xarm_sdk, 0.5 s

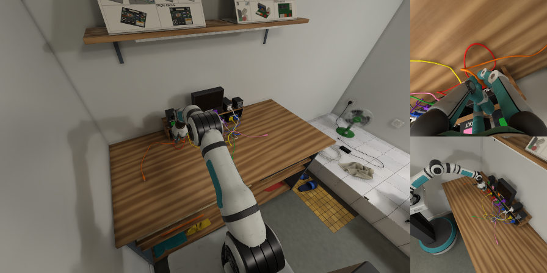R 822 -13 76, 31 3 -95, 95 9 31, 26, tips 0 28 99, 9 -3 147, 11 14 147, -11 14 148, -9 -3 148. Base. Camera 20 153 835, 67 -30 -68, -41 -91 0
arm.set_servo_cartesian([822.0, -12.9, 76.5, 162.1, 0.2, 95.5])
arm.set_gripper_position(142)
arm.move_thumb(0.0, 28.1, 98.9)
arm.move_index(8.9, -3.0, 147.4)
arm.move_middle(11.3, 13.8, 147.4)
arm.move_ring(-11.3, 13.6, 147.8)
arm.move_little(-9.3, -3.0, 147.7)
base.move(0.0, 0.0, 0.0)

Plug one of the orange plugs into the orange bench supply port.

arm.set_servo_cartesian([833.9, -13.5, 74.3, 161.4, 0.4, 92.1])
arm.set_gripper_position(63)
arm.move_thumb(0.0, 27.9, 99.6)
arm.move_index(-1.0, 0.7, 141.5)
arm.move_middle(1.1, 9.2, 142.6)
arm.move_ring(-1.4, 9.9, 143.5)
arm.move_little(0.1, -0.1, 142.1)
